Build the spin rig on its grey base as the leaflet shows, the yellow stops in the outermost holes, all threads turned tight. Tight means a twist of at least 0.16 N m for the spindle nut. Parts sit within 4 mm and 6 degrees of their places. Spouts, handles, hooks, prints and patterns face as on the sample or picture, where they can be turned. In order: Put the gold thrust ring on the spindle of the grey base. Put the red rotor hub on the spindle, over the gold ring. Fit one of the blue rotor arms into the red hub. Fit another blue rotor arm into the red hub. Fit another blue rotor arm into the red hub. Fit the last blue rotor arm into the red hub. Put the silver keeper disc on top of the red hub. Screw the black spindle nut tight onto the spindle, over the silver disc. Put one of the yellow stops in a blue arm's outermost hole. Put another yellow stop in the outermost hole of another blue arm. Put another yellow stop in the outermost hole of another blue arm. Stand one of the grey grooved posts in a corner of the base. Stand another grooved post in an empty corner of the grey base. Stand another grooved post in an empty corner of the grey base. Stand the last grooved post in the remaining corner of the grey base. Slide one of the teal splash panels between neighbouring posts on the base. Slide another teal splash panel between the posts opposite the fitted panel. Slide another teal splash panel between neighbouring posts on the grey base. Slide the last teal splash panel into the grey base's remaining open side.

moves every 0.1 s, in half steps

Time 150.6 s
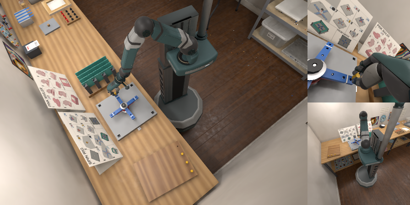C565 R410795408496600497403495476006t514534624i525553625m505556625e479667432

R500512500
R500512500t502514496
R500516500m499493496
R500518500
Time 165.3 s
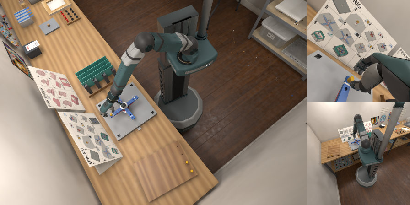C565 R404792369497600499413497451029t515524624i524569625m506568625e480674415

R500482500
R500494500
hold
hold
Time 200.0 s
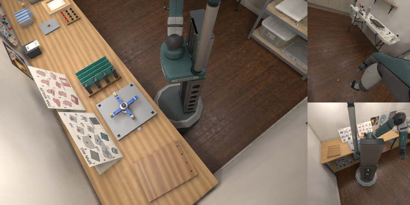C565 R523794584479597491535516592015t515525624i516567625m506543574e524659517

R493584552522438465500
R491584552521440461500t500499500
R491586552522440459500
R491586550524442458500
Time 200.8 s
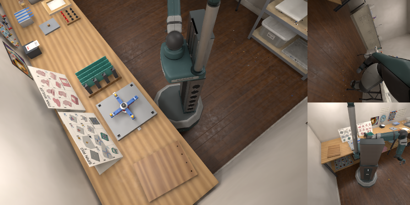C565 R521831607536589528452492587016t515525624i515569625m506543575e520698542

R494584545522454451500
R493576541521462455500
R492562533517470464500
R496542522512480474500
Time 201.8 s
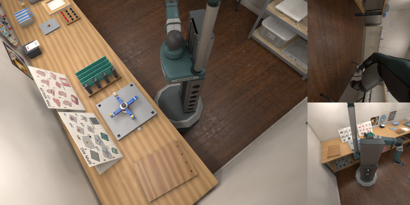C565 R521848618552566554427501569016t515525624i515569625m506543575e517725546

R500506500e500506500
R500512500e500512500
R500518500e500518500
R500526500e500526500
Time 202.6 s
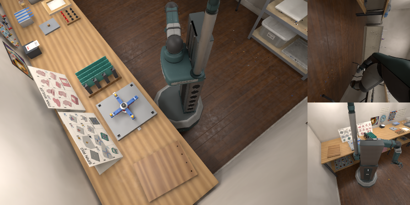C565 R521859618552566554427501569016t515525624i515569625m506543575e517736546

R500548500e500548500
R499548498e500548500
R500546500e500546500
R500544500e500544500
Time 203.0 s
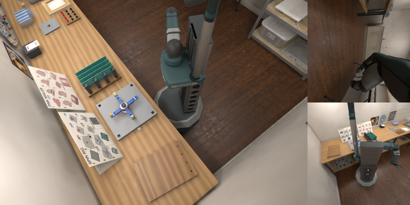C565 R521869618552566554427501569016t515525624i515569625m506543575e517747546

R500540500e500540500
R500538500e500538500
R500540500e500540500
R499540498e500538500
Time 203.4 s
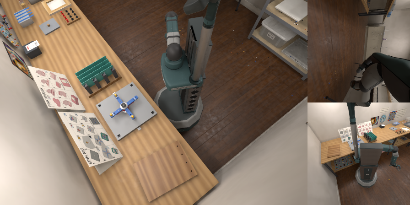C565 R521878618552566554427501569016t515525624i515569625m506543575e517756546

R500536500e500536500
R500536500e500536500
R500538500e500538500
R500538500e500538500
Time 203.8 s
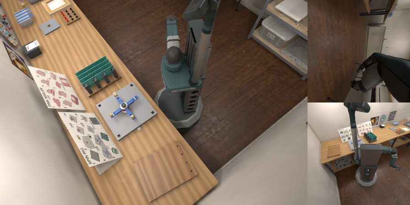C565 R521887617552566554427501569016t515525624i515569625m506543575e517764546

R500534500e500534500
R500532500e500532500
R500532500e500530500
R500534500e500534500
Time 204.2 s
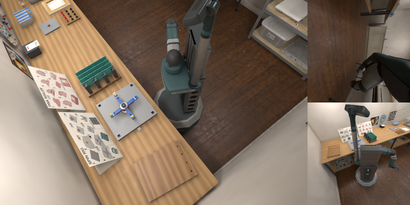C565 R521894618552566554427501569016t515525624i515569625m506543575e517771546

R500534500e500534500
R500536500e500536500
R500538500e500538500
R499536498e500534500
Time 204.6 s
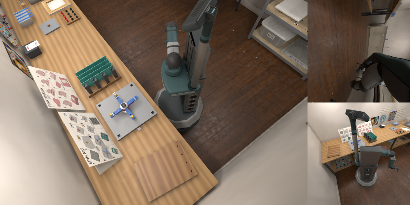C565 R521902618552566554427501569016t515525624i515569625m506543575e517779546

R500534500e500534500
R500536500e500536500
R500536500e500534500
R500534500e500534500
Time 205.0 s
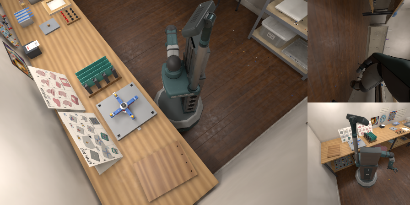C565 R521910617552566554427501569016t515525624i515569625m506543575e517787546

R500534500e500534500
R500534500e500534500
R500534500e500534500
R500534500e500534500
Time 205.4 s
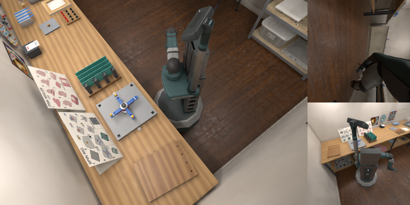C565 R521917618552566554427501569016t515525624i515569625m506543575e517795546

R500534500e500534500
R500532500e500532500
R500530500e500530500
R500530500e500530500
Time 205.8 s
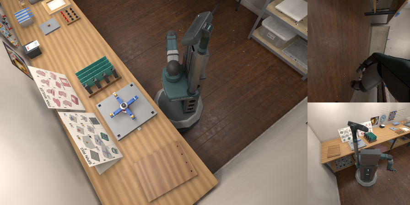C565 R521924618552566554427501569016t515525624i515569625m506543575e517802546

R500530500e500530500
R499530498e501530502
R500534500e500532500
R498540501e500540500
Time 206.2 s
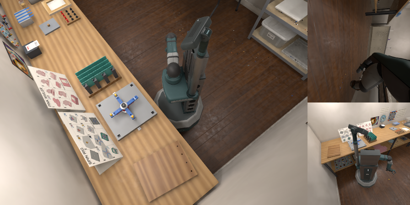C565 R521930617552566554427501569016t515525624i515569625m506543575e517809546

R500540500e500540500
R500538500e500538500
R500536500e500536500
R500534500e500534500
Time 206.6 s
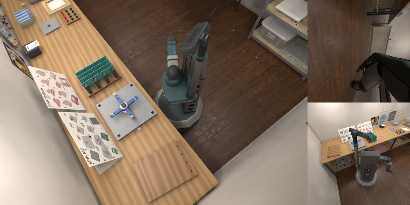C565 R521939618552566554427501569016t515525624i515569625m506543575e517817546

R500528500e499528502
R500522500e499520502
R500514500
R500506500e499506502
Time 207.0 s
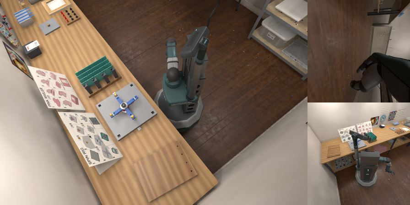C565 R521945618552566554427501569016t515525624i515569625m506543575e517822546

hold
hold
hold
hold
R500502500
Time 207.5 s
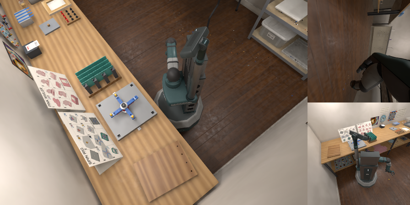C565 R521945618552566554427501569016t515525624i515569625m506543575e517822546

R500508500e500508500
R500518500e500516500
R500528500e500528500
R500538500e500538500
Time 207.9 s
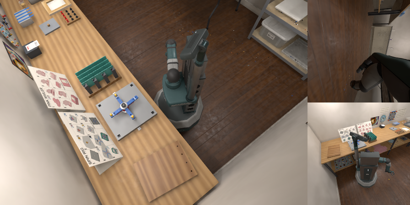C565 R521950618552566554427501569016t515525624i515569625m506543575e517826546

R500546500e500546500
R500554500e500554500
R500552500e500552500
R500546500e500546500
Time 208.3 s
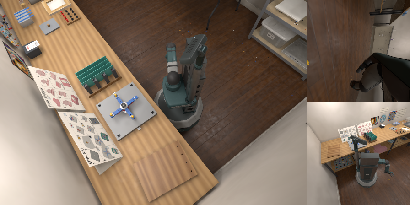C565 R521961618552566554427501569016t515525624i515569625m506543575e517837546

R500540500e500540500
R499542498e500542500
R499540498e500540500
R500536500e500536500
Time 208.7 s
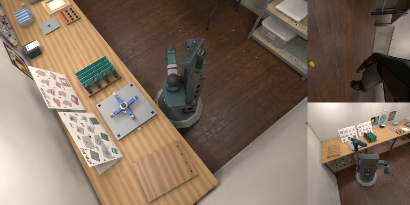C565 R521970617552566554427501569016t515525624i515569625m506543575e517846546

R501534502e500536500
R500536500e500536500
R500532500e501532502
R500534500e500534500
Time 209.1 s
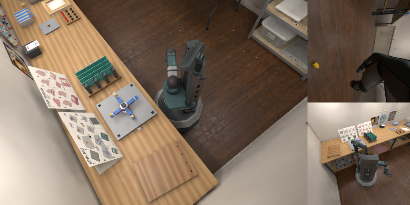C565 R521977618552566554427501569016t515525624i515569625m506543575e517854546

R500538500e500538500
R500540500e500538500
R500542500e500542500
R500542500e500542500
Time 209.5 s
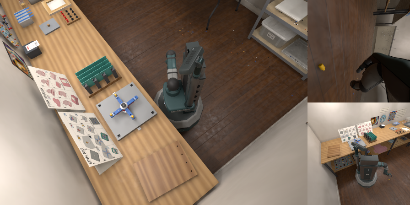C565 R521986618552566554427501569016t515525624i515569625m506543575e517862546

R500540500e500540500
R500536500e500536500
R499530498e499528502
R500520500e500518500
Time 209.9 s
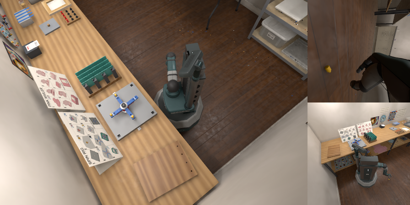C565 R521993617552566554427501569016t515525624i515569625m506543575e517870546

hold
hold
hold
hold
hold
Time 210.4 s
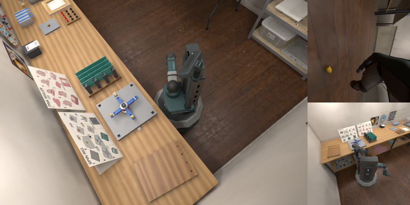C565 R521994618552566554427501569016t515525624i515569625m506543575e517871546

R500516500
R500534500
R502548499
R502552499502500499500
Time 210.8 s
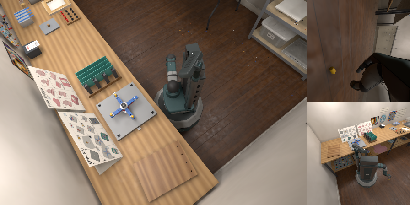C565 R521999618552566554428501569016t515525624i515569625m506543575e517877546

R500556500
R500554500
R500548500501500498500
R500538500
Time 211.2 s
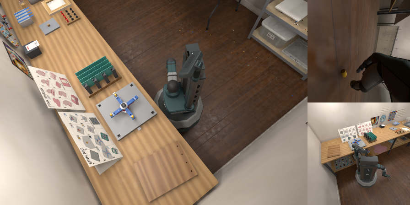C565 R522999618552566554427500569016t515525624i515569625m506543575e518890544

R500522500
R500508500500500500500
hold
hold
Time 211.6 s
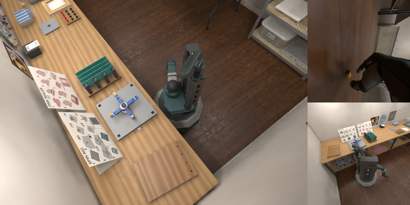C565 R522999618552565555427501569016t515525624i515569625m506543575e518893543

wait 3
R498500499
hold
R500500500
hold
hold
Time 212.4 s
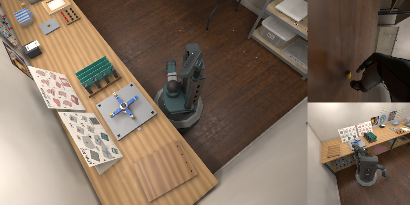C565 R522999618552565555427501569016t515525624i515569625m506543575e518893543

R501514496
R500528494
R501530496
R499524498
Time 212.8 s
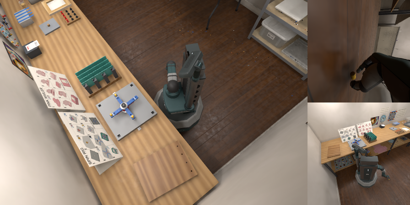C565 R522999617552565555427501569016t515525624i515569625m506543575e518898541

R500514500
hold
hold
Rt500504500i500496500
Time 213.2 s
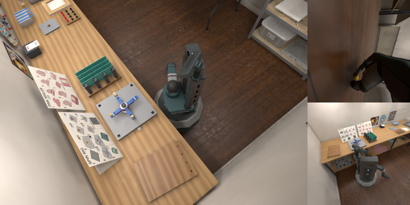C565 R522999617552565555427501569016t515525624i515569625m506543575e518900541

hold
Ri500496500
Rt500503500i500496500
Rt500503500i500496500
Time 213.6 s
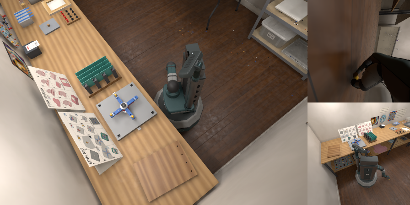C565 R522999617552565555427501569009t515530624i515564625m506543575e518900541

Rt500503500i500496500
Rt500503500i501496500
Rt500503500i501495500
Rt500499500i500499500
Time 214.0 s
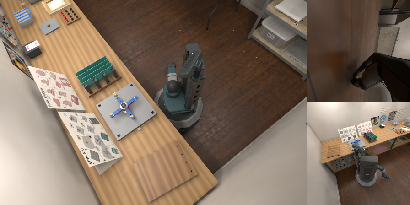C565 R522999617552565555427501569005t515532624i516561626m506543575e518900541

Rt500502499i500496498m500500499
Rt501507498i501493497m500500497
Rt501506498i501495498
Rt500504499i500498499m500500497
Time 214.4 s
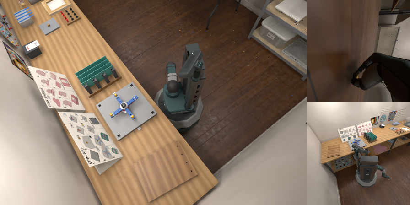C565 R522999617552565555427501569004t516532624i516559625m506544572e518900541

Rm500500497
Ri500497499m500500497
Rm500500497
hold
Rm500500497
hold
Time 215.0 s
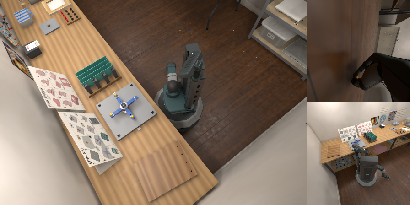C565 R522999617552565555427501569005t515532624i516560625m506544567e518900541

hold
hold
R500484500
R500468500
R501460502
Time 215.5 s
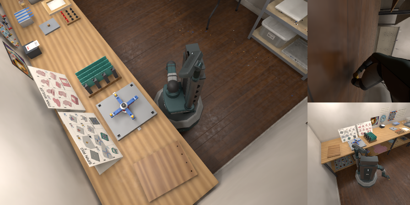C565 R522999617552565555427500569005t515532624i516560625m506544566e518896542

R500460500
R500460500
R500466500
R502480499
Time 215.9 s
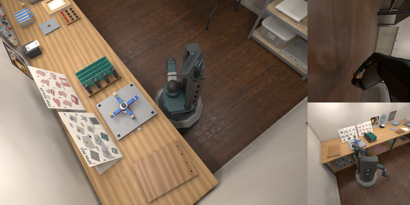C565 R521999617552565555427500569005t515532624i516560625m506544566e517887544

hold
hold
hold
R500498500
R500492500
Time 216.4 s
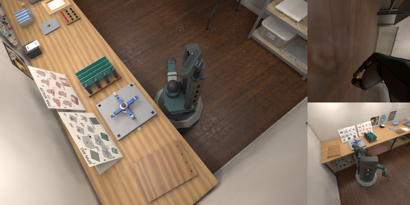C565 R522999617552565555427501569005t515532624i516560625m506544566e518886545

R500482500e501484502
R500474500e500476500
R501468502e500470500
R500462500e500464500
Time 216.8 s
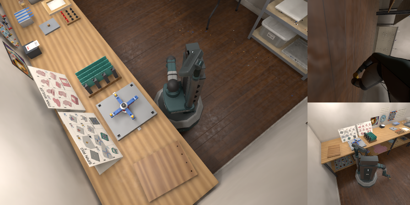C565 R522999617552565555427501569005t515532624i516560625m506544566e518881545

R500454500e500454500
R500446500e501448502
R500450500e500450500
R500454500e500454500
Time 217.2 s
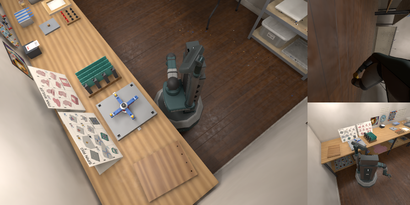C565 R522992617552565555427501569005t515532624i516560625m506544566e518870545

R500454500e500456500
R500454500e500456500
R500456500e500458500
R500458500e500458500
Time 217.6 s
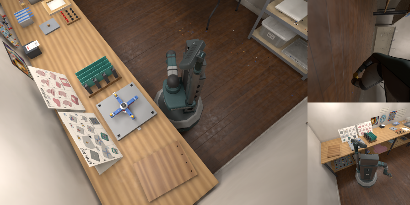C565 R522982617552565555427501569005t515532624i516560625m506544566e518860545

R500456500e500458500
R500454500e500456500
R500454500e500456500
R500454500e500456500
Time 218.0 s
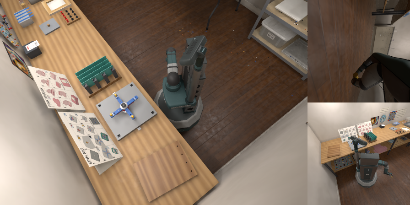C565 R522972617552565555427501569005t515532624i516560625m506544566e518850545

R500456500e500456500
R500458500e500460500
R500458500e500460500
R500456500e500458500
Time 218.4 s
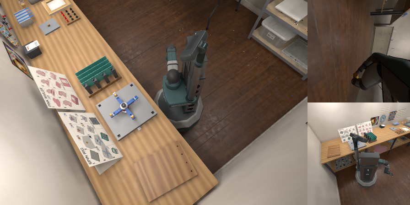C565 R522963617552565555427501569005t515532624i516560625m506544566e518841545

R500454500e500454500
R502456499e500456500
R502458499e500460500
R500458500e500460500
